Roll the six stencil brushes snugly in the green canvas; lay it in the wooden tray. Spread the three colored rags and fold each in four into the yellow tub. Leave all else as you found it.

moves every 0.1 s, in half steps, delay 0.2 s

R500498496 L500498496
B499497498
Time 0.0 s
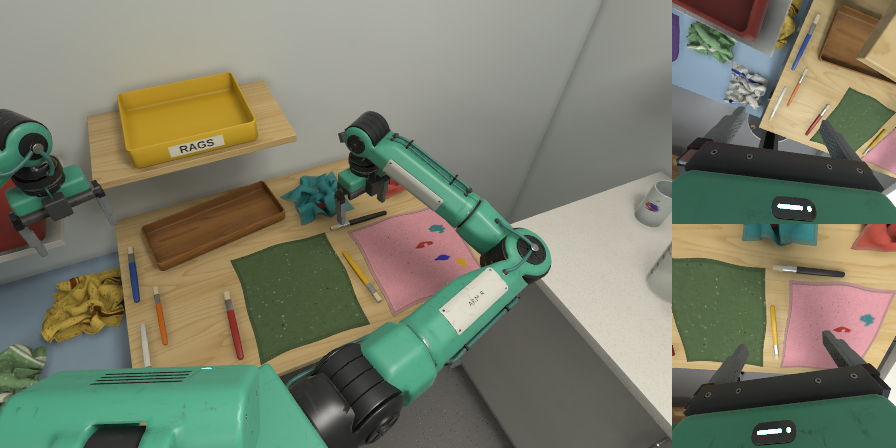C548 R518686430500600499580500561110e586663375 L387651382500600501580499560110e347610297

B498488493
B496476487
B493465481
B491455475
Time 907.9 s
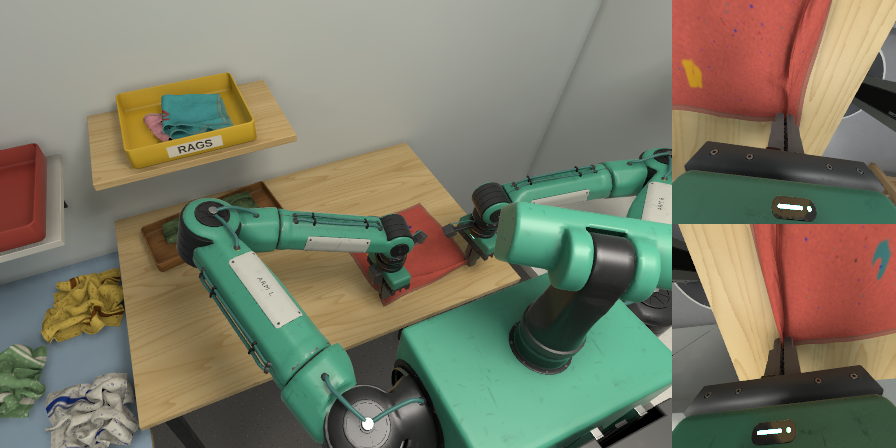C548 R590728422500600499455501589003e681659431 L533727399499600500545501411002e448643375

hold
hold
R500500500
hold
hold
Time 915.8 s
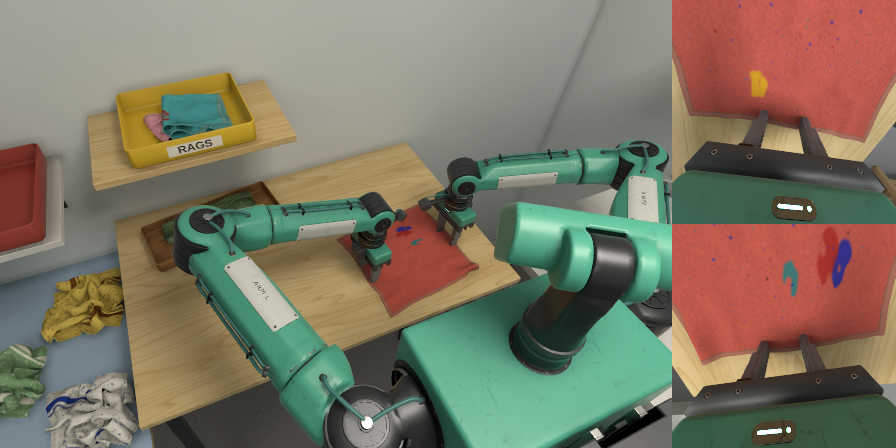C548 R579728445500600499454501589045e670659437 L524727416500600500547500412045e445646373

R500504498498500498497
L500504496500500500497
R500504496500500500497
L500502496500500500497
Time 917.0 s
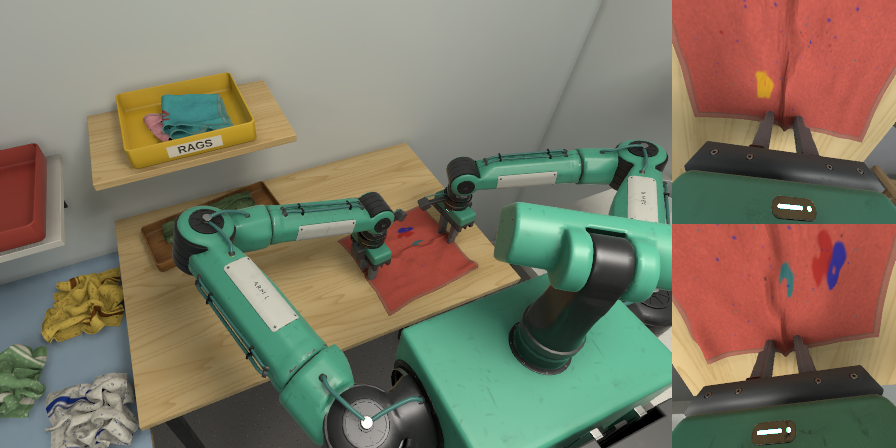C548 R578728445500600498454502589028e670659437 L524727416500600500546500411026e445646373

R502504496500500498497
L500502496500502500497
R500502496498500500497
L500504498500500500497
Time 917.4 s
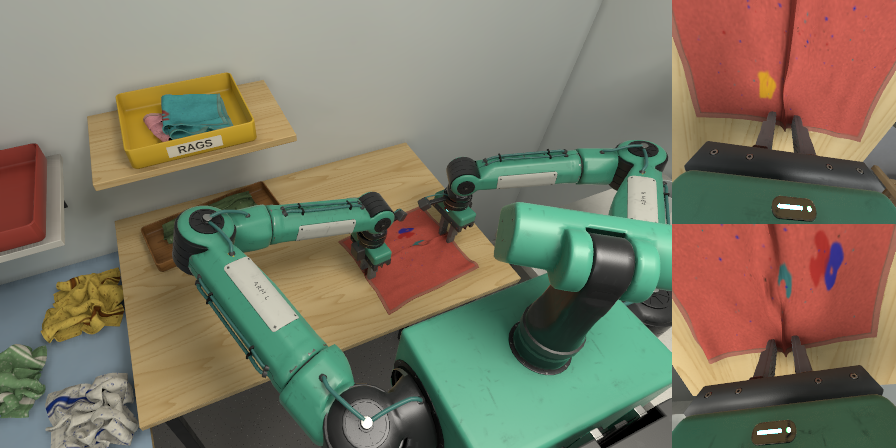C548 R578728445501600499454501589023e670659437 L524727416500600500546500411021e445646373

R500504498500502500497
L500502498500500500497
R500504498500500500497
L500504498500500500497
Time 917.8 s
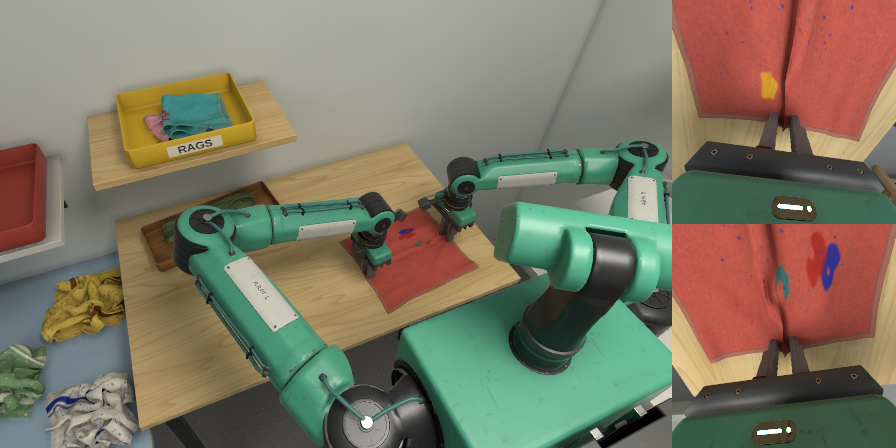C548 R578728445500600499454501589017e670659437 L524727416500600500546500411015e445646373

R500502496498500498497
L500502496500500500497
R500504498500500500497
L498504498500500500497
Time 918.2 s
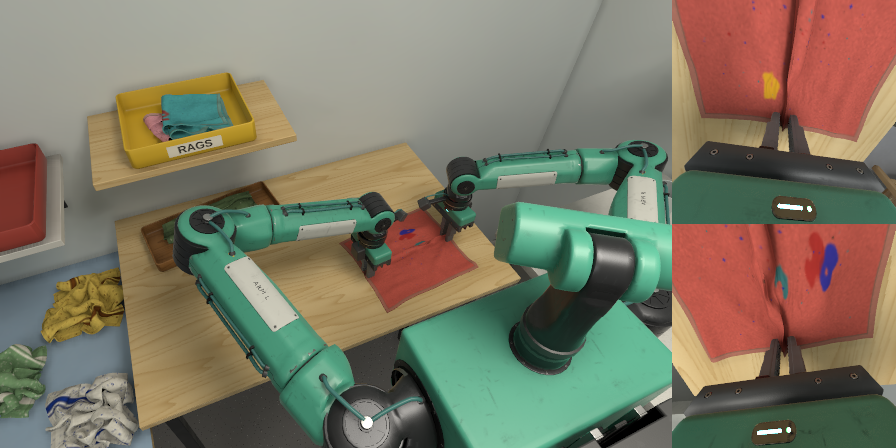C548 R578728445501600498454502589012e669659437 L524727416500600500546500411011e445646374

R502502496500500500497
L498502498500500500497
R500504498500500500497
hold
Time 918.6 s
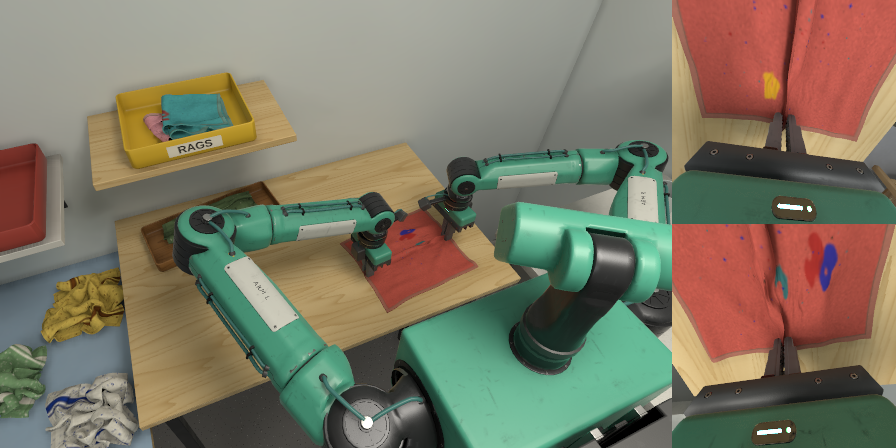C548 R579728445500600499454502589003e670659437 L524727416500600500546500411002e445646373

L500504498
R500502498500500500507
hold
R500504498
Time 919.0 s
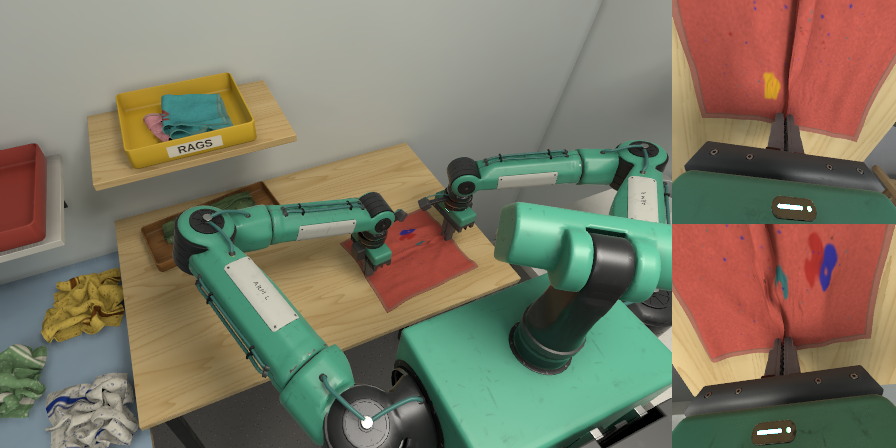C548 R579728445500600499454501589003e670659437 L524727416500600500546500411002e445646373

hold
L498502498
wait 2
R500492496498500498490 L500492496
R502478494 L500480496500502500500
R502464492500502500500 L500464496
R503454486 L502454492500502498500
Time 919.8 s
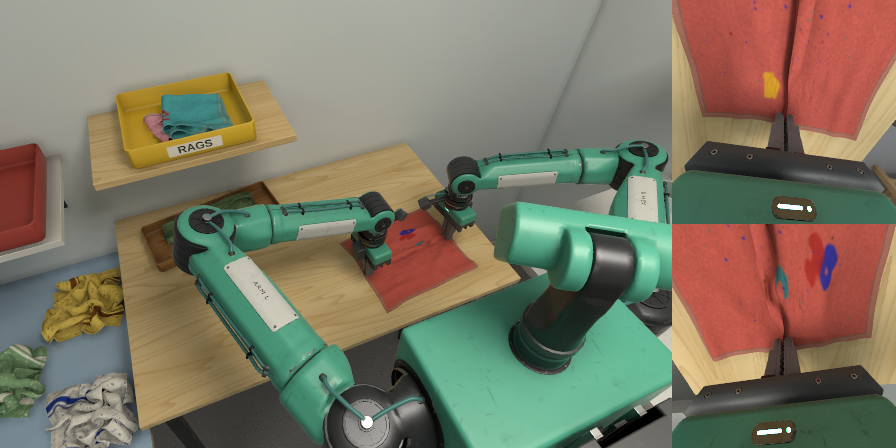C548 R579727444501600498454502589002e670659437 L524726416500600500546500411002e445646373

R505450484502502500500 L502452490
R505452482502504500500 L501454488500502500500
R505454482 L503454488500504500500
R507456478500502500500 L503456486500504500500e502474494
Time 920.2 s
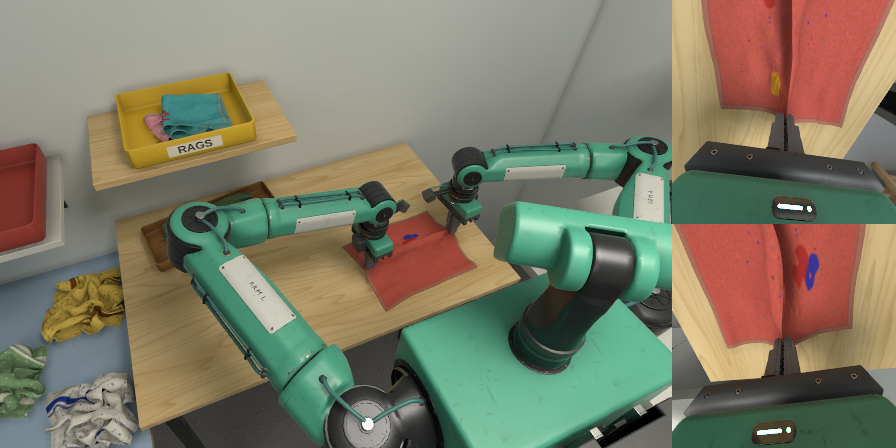C548 R580718442501600499455501589002e671655436 L524717415501600500545500411002e444642372

R507458474500504500500 L505458482500504500500e504472494
R509458472500504500500 L507458480
R511458471500504500500e510476492 L507458478500504500500
R511458469500504500500e510474492 L507458476500504500500
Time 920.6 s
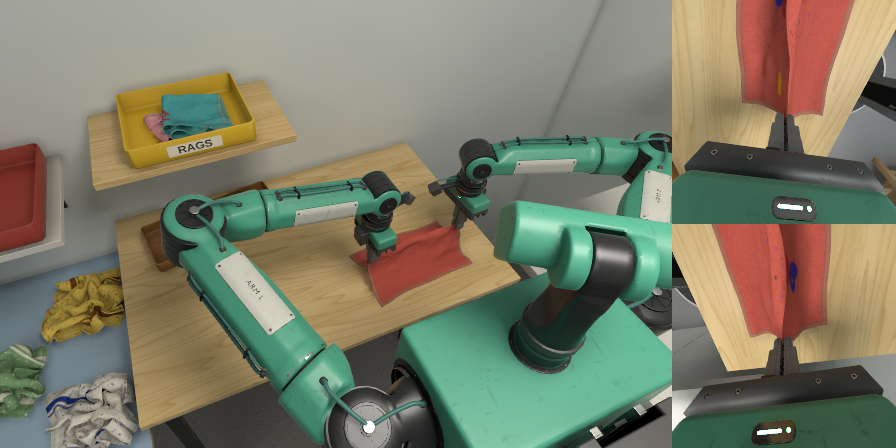C548 R581709437500600499458501591002e674652435 L525708412500600500542500409002e444636370

R511458469e508484494 L507458476500504500500
R511458469500502500500 L507458478
R509462472500504500500 L507462478500502500500
R509466476 L507466480
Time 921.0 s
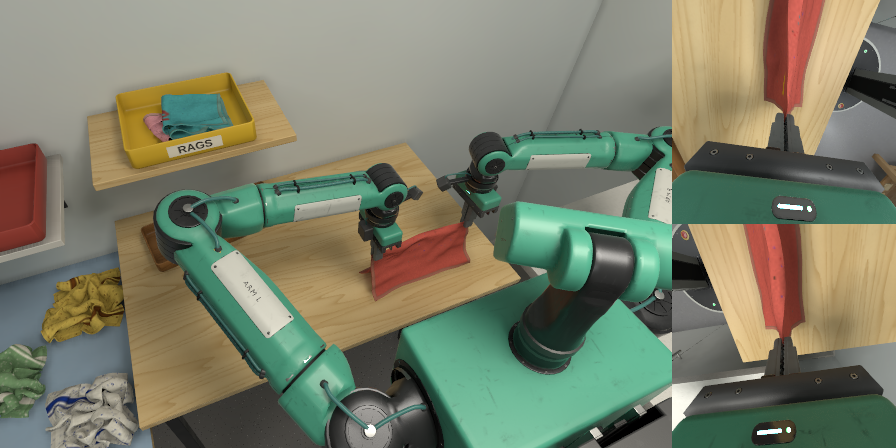C548 R584700431500600500460500592002e676647433 L527699407500600500540500408002e444631367

R505474480 L505472482500502500500
R503482484 L503482486
R502490490500502500500 L502490492498502500500
hold
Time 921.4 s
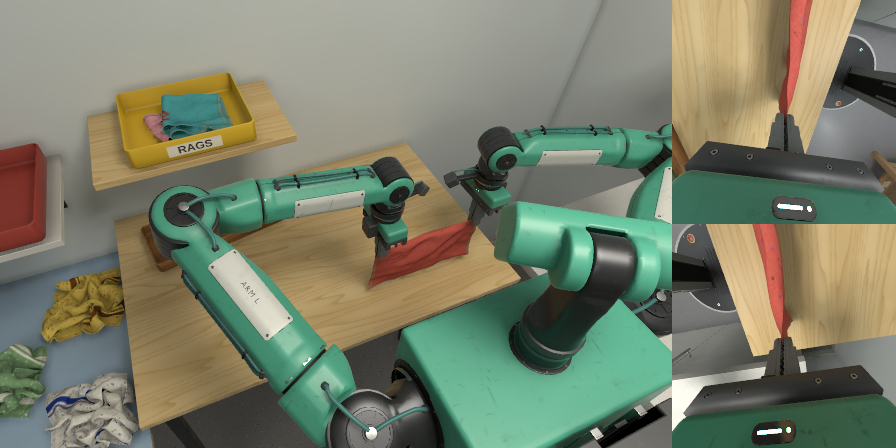C548 R585693427500600500461500592002e678645431 L528692404500600500539500408002e444627366

hold
hold
hold
hold
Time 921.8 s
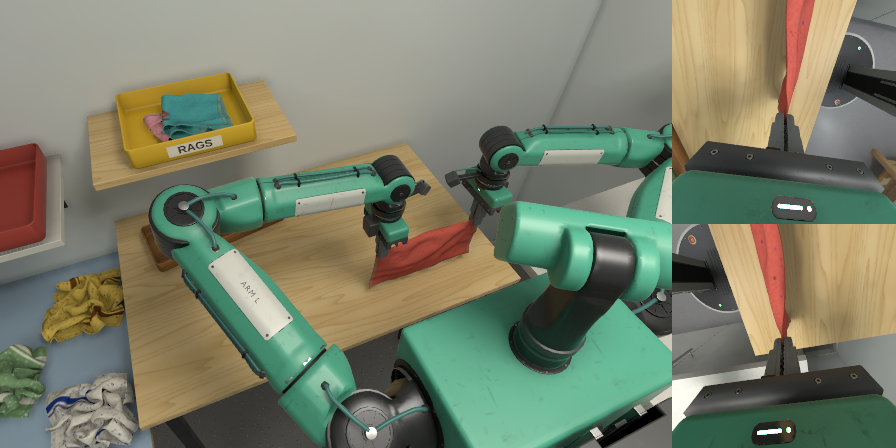C548 R586693426500600500462500592002e678644431 L529692403500600499538499407002e444627366

hold
hold
hold
hold
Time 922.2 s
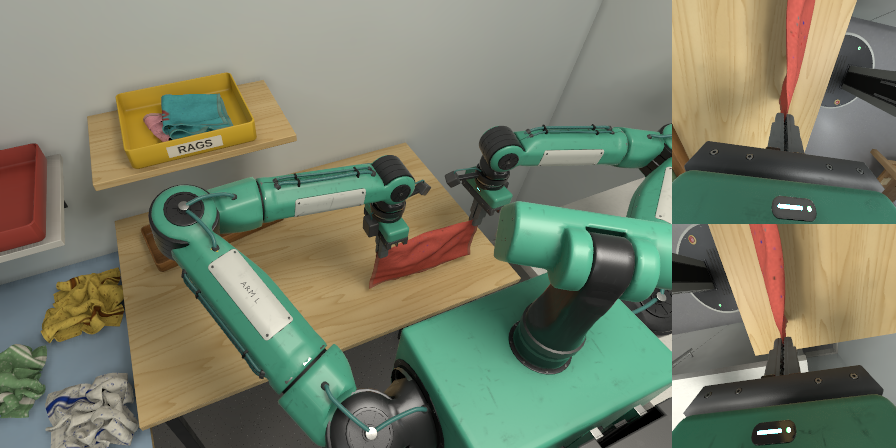C548 R586693426500600500462500592002e678644431 L529692403500600499538499407002e444627366

hold
hold
hold
hold
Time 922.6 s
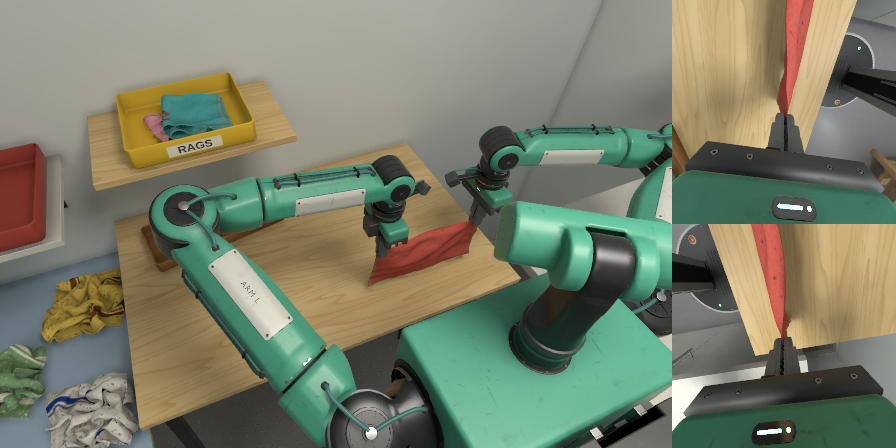C548 R586693426500600500462500592002e678644431 L529692403500600499538499407002e444627366

hold
hold
hold
hold
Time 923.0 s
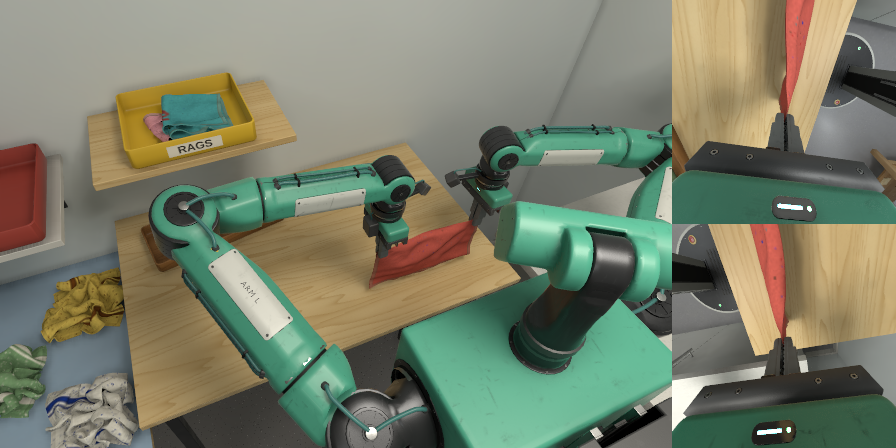C548 R586693426500600500462500592002e678644431 L529692403500600499538499407002e444627366

hold
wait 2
R496500504500500498500 L496502504
R495506510498500498500 L493506510500500498500
R491510516 L491512518498500498500
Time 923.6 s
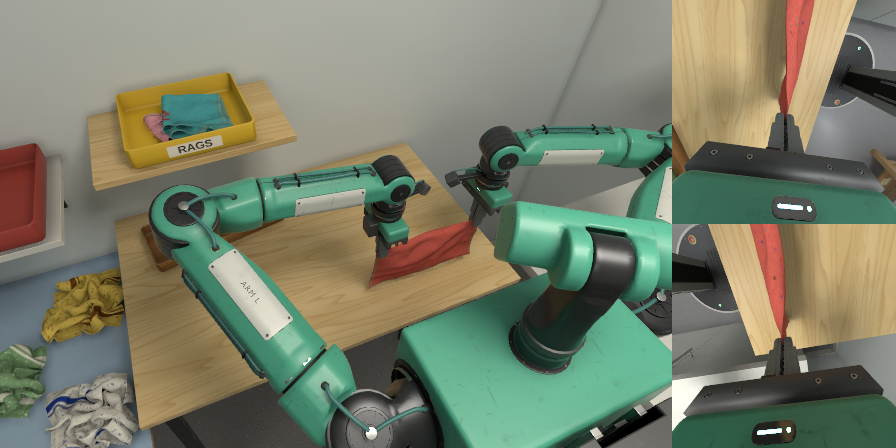C548 R586693427500600500462500592002e678644431 L529692403500600499538499407002e444627366

R489514521496500498500 L489514523498500498500
R489516525 L489516523498500498500
R489516523498500498500 L489516523498500498500
R489516521496500498500 L489516523496500498500e502512508
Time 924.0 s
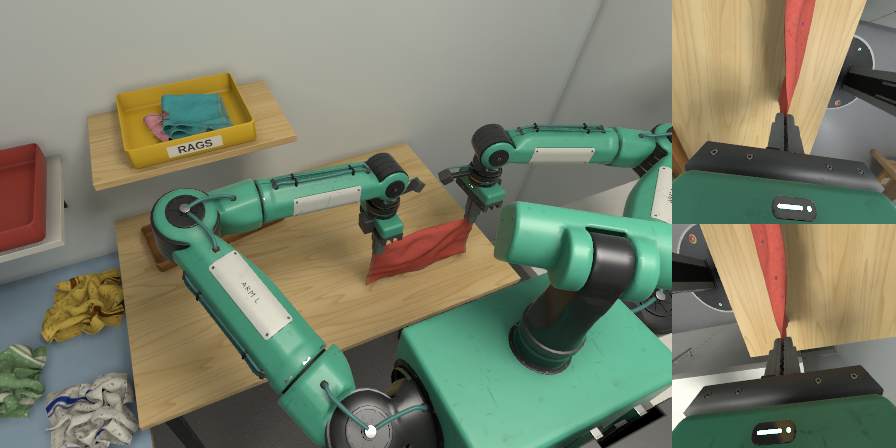C548 R584696431502600497462504592002e676645432 L527695408501600498538497408002e444630367

R491516520496500498500 L489516521496500498500
R491518520496500498500 L491518520496500498500
R491518520494500496500 L491520520494500498500
R491520520492500496500 L489520521494500496500
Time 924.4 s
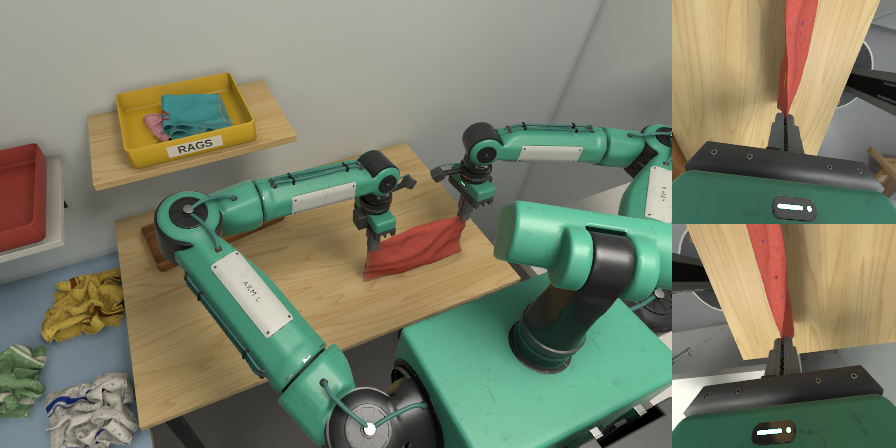C548 R582700436503600494462507592002e673647434 L524699413503600495538494408002e444633368

R489520519494500496500e479506511 L489520521494500496500
R491520518494502496500e482502509 L491520518494500496500
R491520518494500496500 L491522516492500498500
R491522518492500498500 L491522516492500498500
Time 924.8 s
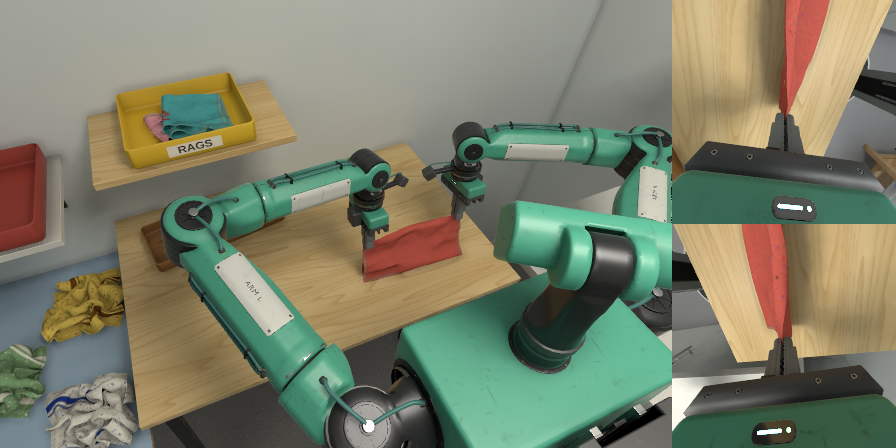C548 R580704441506599488462513592002e669649436 L522703418505599489538488408002e444637370

R491522518492500498500 L491522518494500496500
R491522518494500496500 L491522518494500496500
R491520516494500496500 L491520518492500496500
R493522516490500495500 L491522518490500496500e513520515
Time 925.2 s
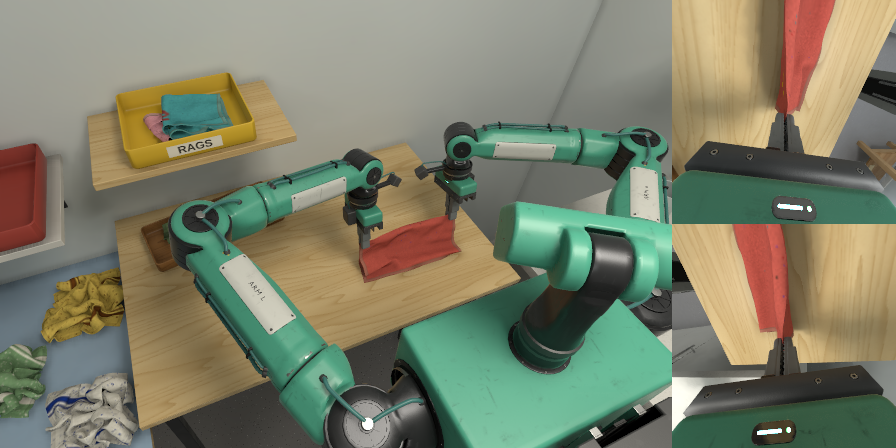C548 R578709446507598482462519591002e666651438 L521708423507598484537482409002e445642372

R491522518488500495500 L491522518488500495500e513522515
R491522518488500495500 L491522518488500495500e513526515
R491522518488500495500 L491522516488500495500e515530517
R491520516488500495500 L491522516488500495500e517526517
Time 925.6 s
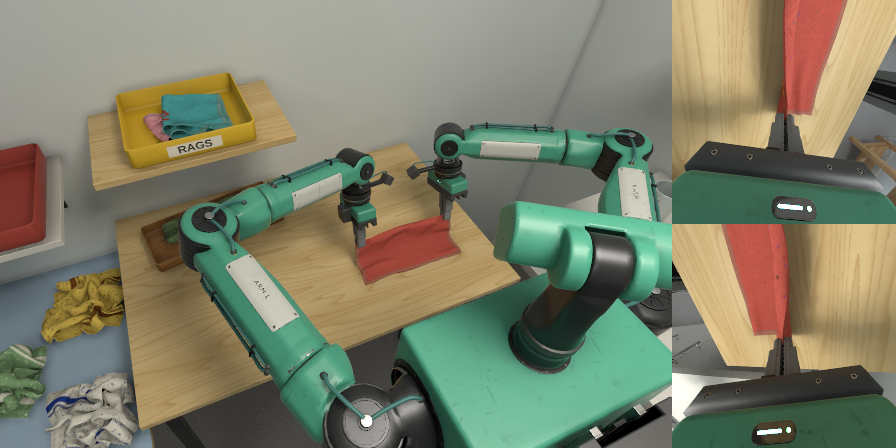C548 R576714450511596475463528589002e660654441 L519713427511596475537473411002e447646375

R491522516488500495500 L491522518488500495500
R493522516488500495500 L491522518488500495500
R493520518486500495500 L491522518486500495500
R493520516484500493500 L491520516486500493500
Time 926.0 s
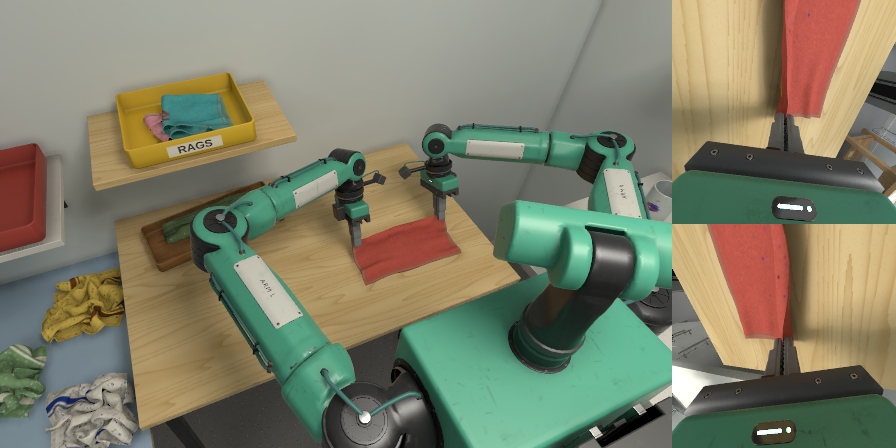C548 R574720455515593465465538585002e654657443 L517719432514593466535463414002e450652378

R493518514486500493500 L493518514486500493500
R493514510488500495500 L495512510488500495500
R494508506492500496500 L496508506492500496500
R498502502 L498504502496500498500
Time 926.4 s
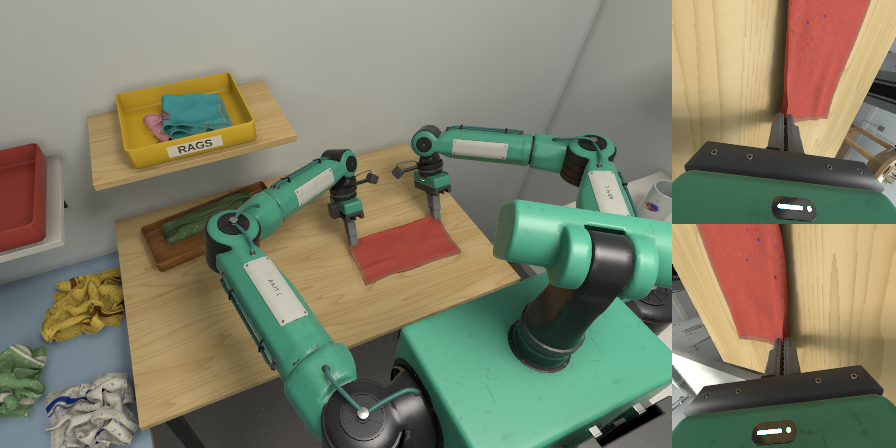C548 R572724459519587455467549581002e647661445 L515723436519588456533452419002e455658382

hold
hold
hold
hold
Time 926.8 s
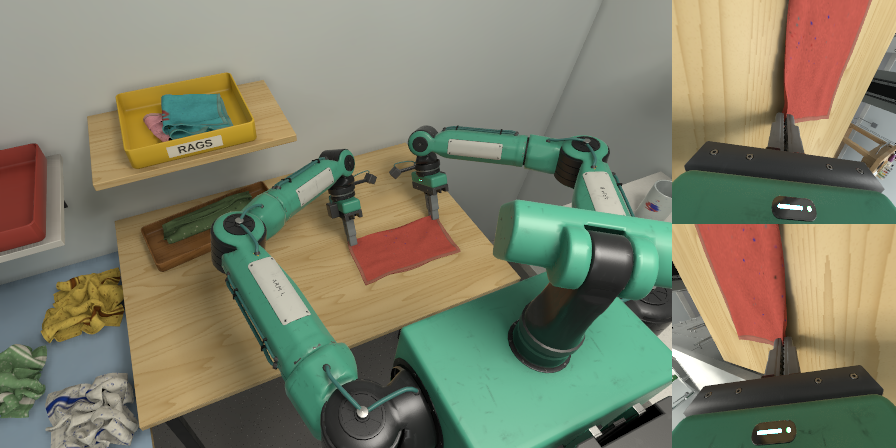C548 R572725460520586453467551579002e644662445 L515724437520586453532449420002e457660383

hold
hold
R500500498
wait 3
R500494498498500500518 L498494500500500500517
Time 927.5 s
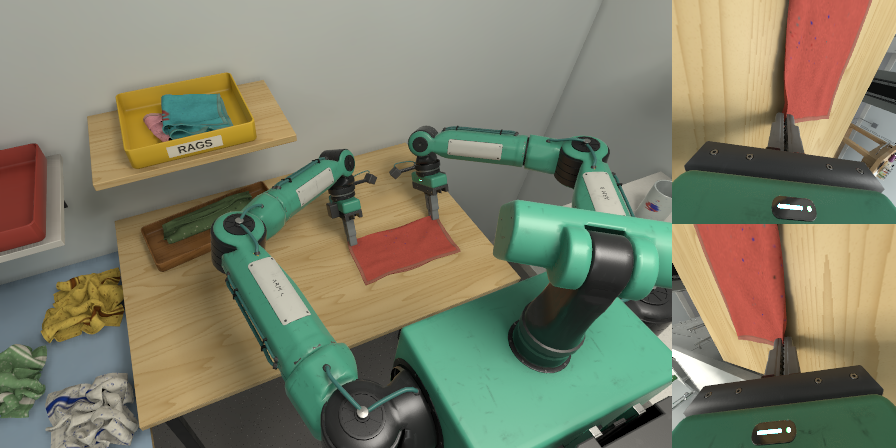C548 R572725460520586453467551579002e644662445 L515724437520586453532449420002e457660383

R498492500 L498492502
R496492504 L498492504
R496490506 L496490504
R495484510 L494486508
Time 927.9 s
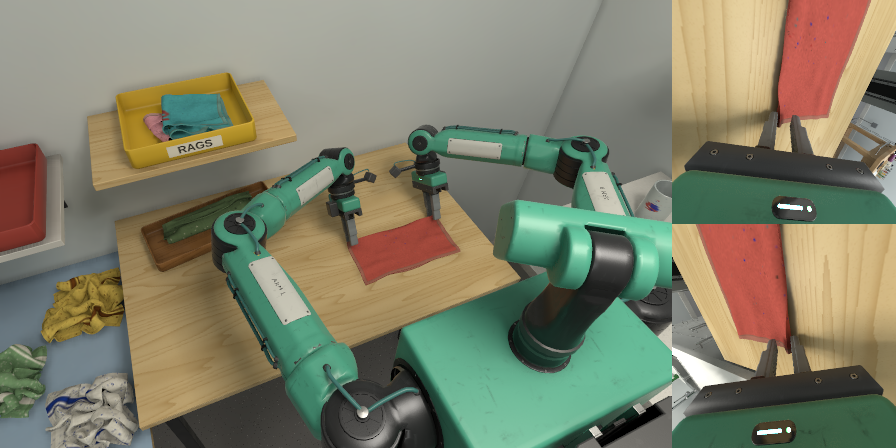C548 R572725460520585452467552579020e644662445 L515723438520586453532449420019e457660383

R493478512 L493480512
R493472512 L493472512
R495468510 L495468510
R496478504 L496478504e510486505
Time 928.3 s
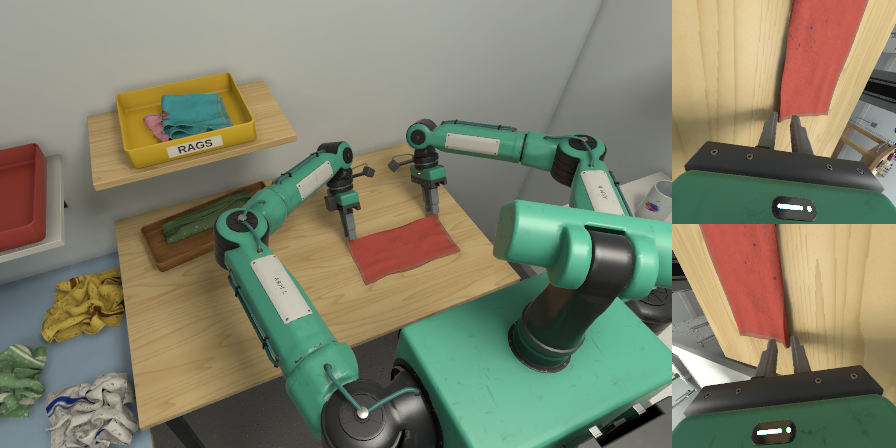C548 R571721463520585452467552579020e642661446 L513720440520586453532449420019e458659384

Re490492500 Le508492506
hold
L500498498
R502498498 L500496498500498500524
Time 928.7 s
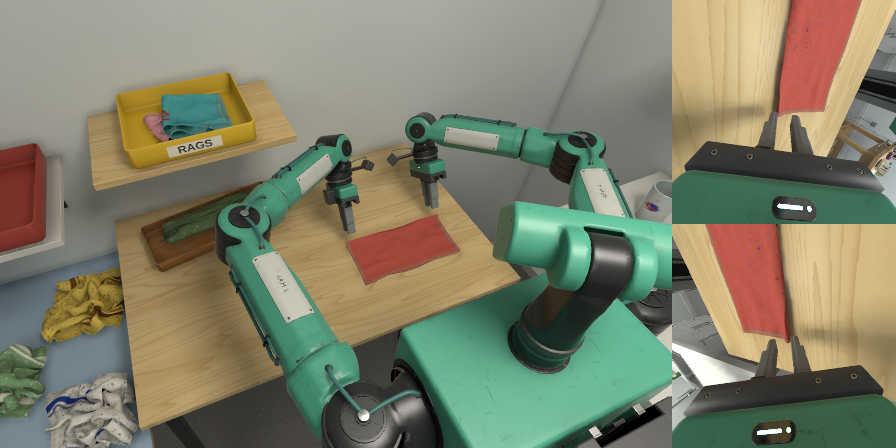C548 R570718464520585452467552579020e640659446 L513717441520586453532449420019e459656385

R506494498504500500500 L504492496502492504500
R510488500506500502500 L508486494506486506500
R516482499508500504500 L511480489510478507500
R518480501510500504500 L513476489512472509500
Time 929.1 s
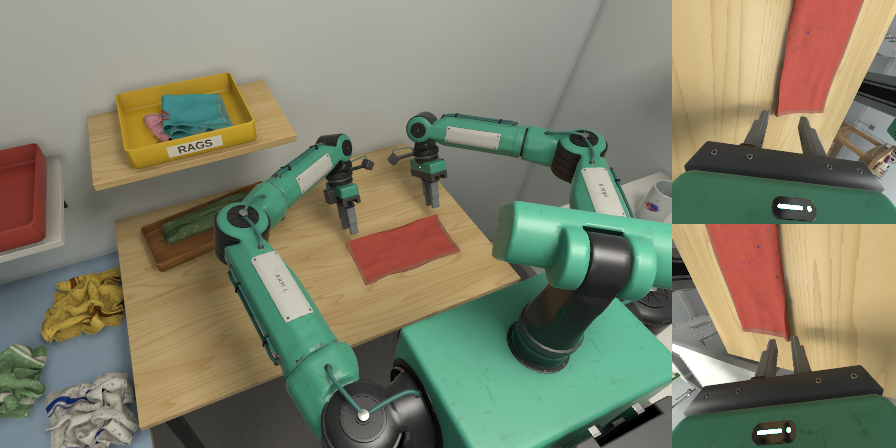C548 R571717465520586453467551580020e641658446 L514716441520587455536450421043e459656384

R518480501510500504500 L515476489513470511500
R518480503510500504500 L516476491512470509500
R520480503510500504500 L518480491512470509500
R518482503510500505500 L520480491513470511500e491468488
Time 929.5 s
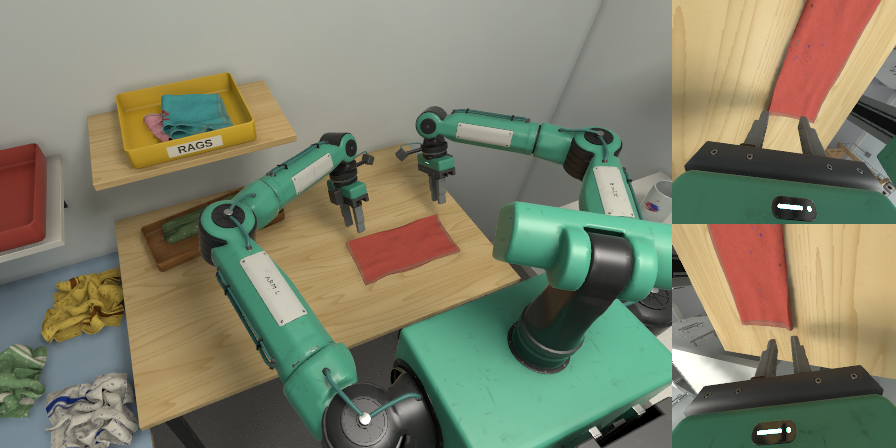C548 R575714465517590460466544583020e647656445 L517711440522592467556461427043e454651381

R518482505510500505500 L520484491513470511500e496470492
R518482505510500504500 L520486493512470509500e498474494
R518484503510500504500 L520492491510470509500e502474496
R516486503510500504500 L522494491510470509500
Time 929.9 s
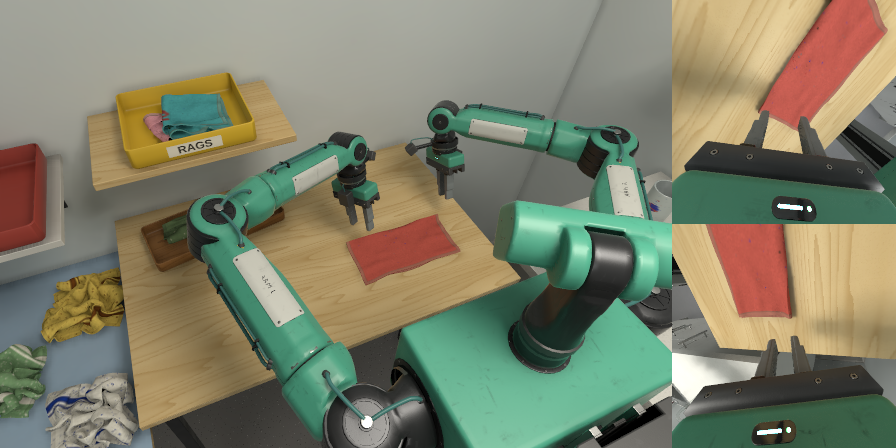C548 R579710467514593467464536586020e654653443 L521708438520596481574473438043e451644378

R516486505510500504500 L524496493506468510500
R516484505512500503500 L524498493502466508500
R516486505512500505500 L524500493500466508500
R516488505510500505500 L524500493500468508500
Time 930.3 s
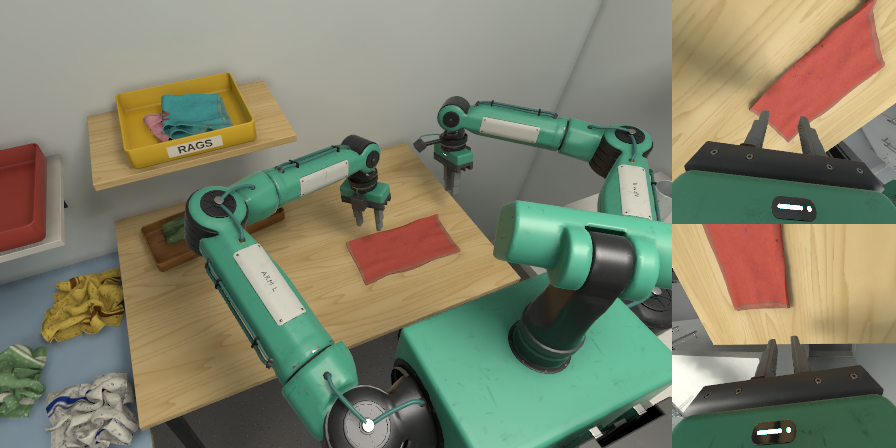C548 R583707468512596474463528589020e659651441 L526707437516598491588482457043e452638377

R514488507510500504500 L526500495500468508500e525480511
R514488507510500504500 L526500495500466506500e527478511
R512488509510500504500 L528500495502466506500
R512488509510500504500 L528502495502466508500
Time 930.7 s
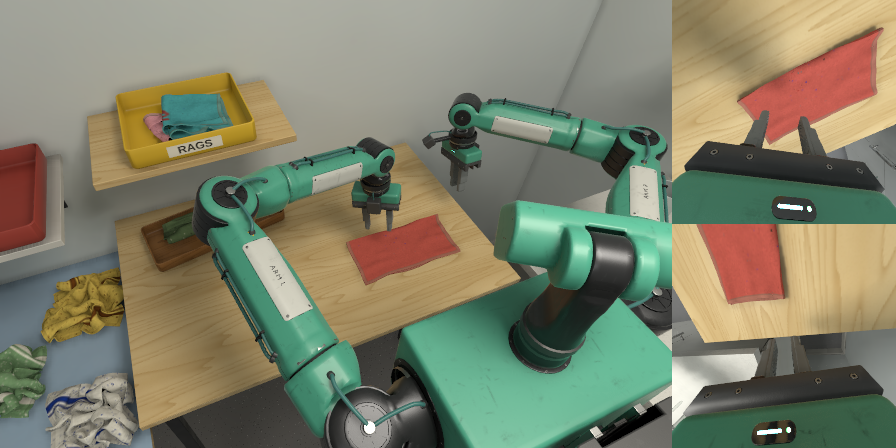C548 R586705470508598482463520591020e665650439 L531707436512599495597487480043e456634378

R512490509510500504500 L530504495500466508500
R513490511510500504500 L530506495500466508500
R511490513510500505500 L532506496500468508500
R509492514510500505500 L532508496502468506500
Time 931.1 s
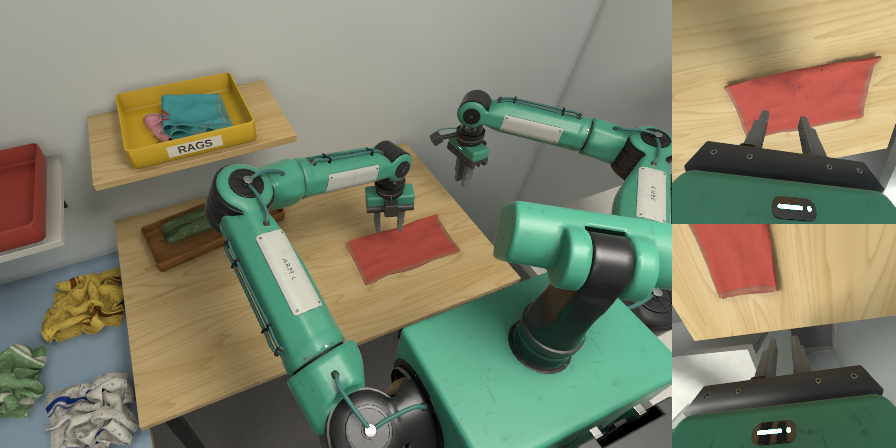C548 R589703473505599489462512592020e669650437 L538709436507600498600493506043e462629381

R509492512510500504500 L530510497502468506500e541488516
R506492510510500504500 L528510497500470506500
R506494508508500504500 L522508497500478506500
R504496506506500502500 L514506497500486504500
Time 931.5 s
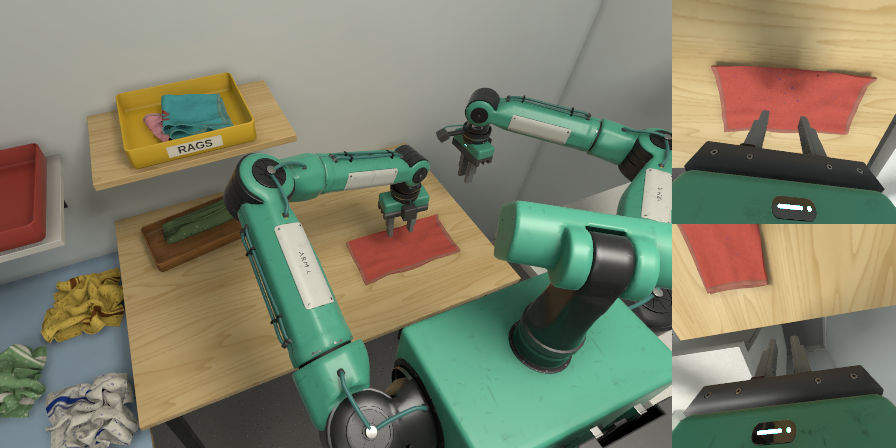C548 R592702476502600497462504592020e673650435 L545711436502600500596498529043e470626384

hold
L500498496502498500500
hold
hold
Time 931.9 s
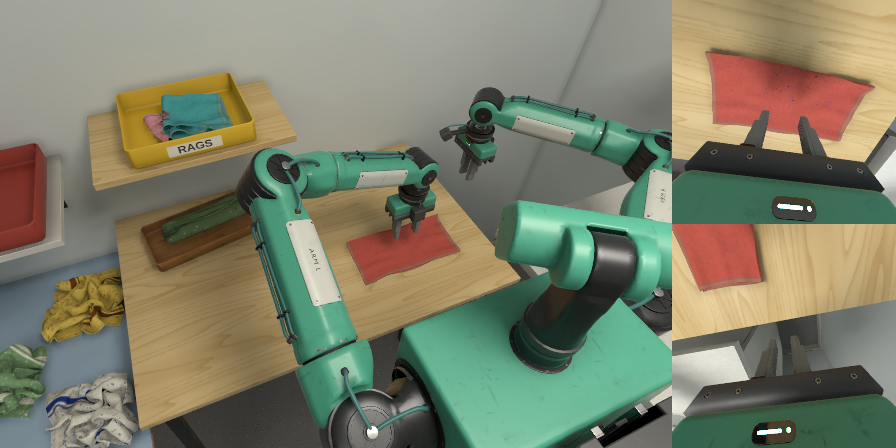C548 R592701478500600500462500592020e675650434 L548712436500600500592501538043e475625386

hold
R500498498
L500504498
L502516498
L502528500498500498500
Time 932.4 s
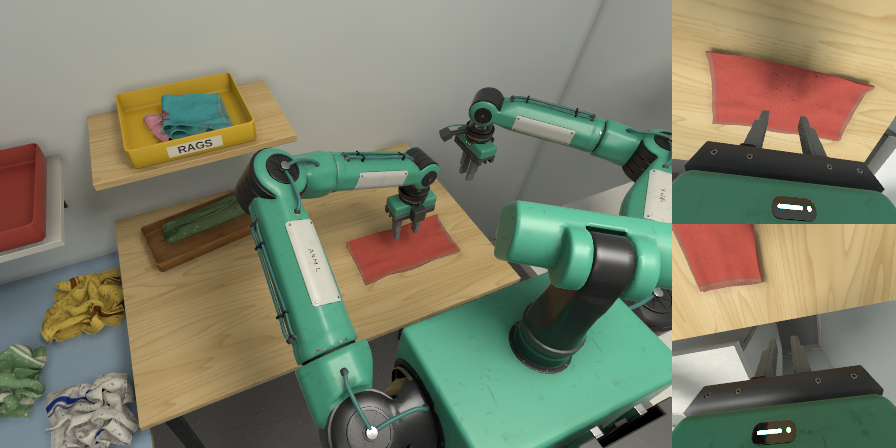C548 R592701477500600500462500592020e675650434 L548712435500600500592500538043e475625386

L502538500
L500544498
L500542496e511522511
L500534496
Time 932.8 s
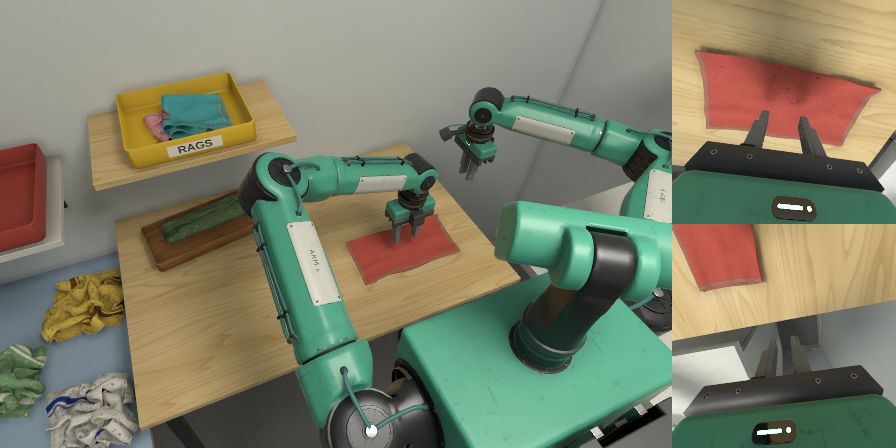C548 R592701478500600500462500592020e675650434 L548718436500600499592500538043e476629388

L500524498
L498514498
hold
hold
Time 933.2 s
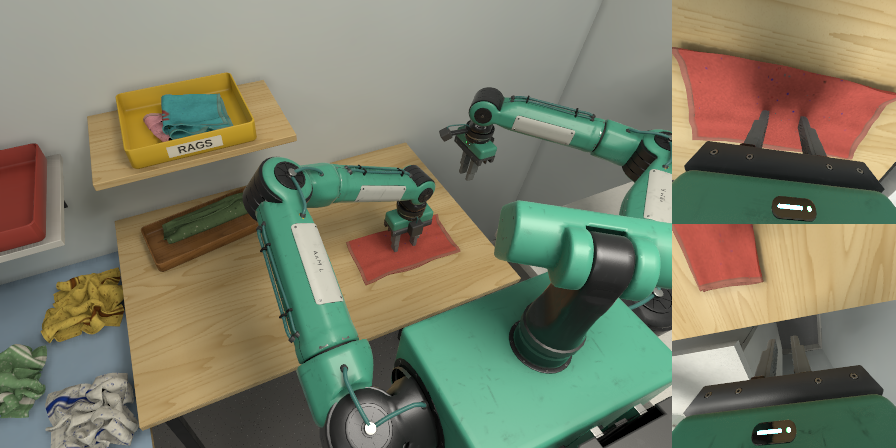C548 R592701477500600500462500592020e675650434 L549726436500600499592500538043e477633389

hold
L500500498
L500502498
L500504496
L500504496
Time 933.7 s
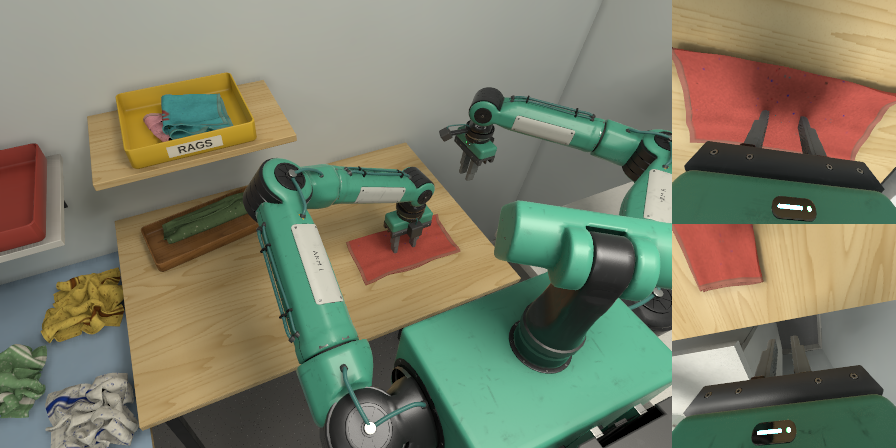C548 R592701477500600500462500592020e675650434 L548727436500600499592500538043e477633389

L498504496
hold
hold
hold
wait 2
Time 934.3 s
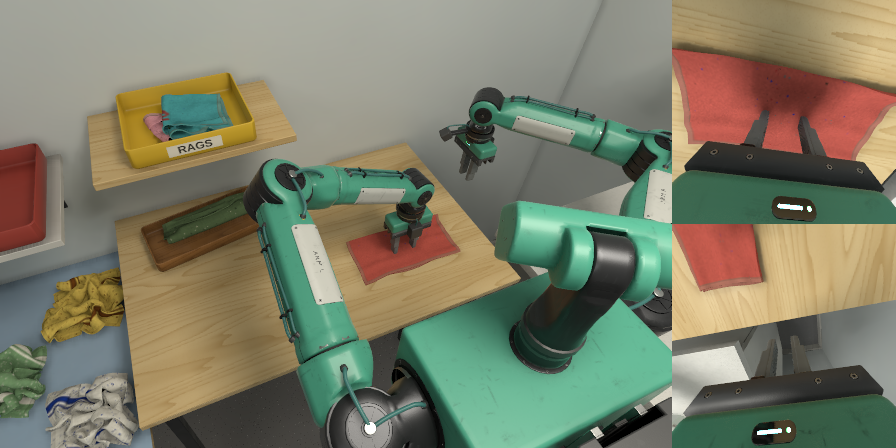C548 R592701477500600500462500592020e675650434 L549727436500600500592500538043e477634390

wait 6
L500504496500500502497
hold
L498504496500500500497
L498504496498500500497
hold
L498504498500500500497
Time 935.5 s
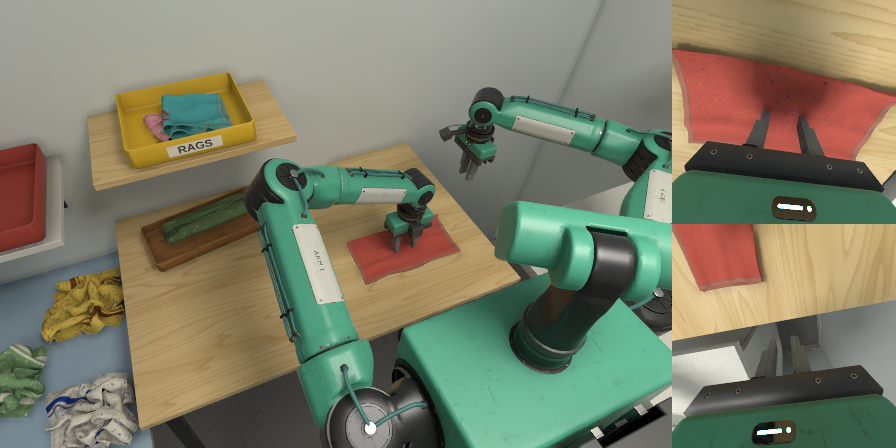C548 R592701477500600500462500592020e675650434 L549727436500600500592500538040e477634390

hold
L498504496500500500497
hold
L498504496500500500497
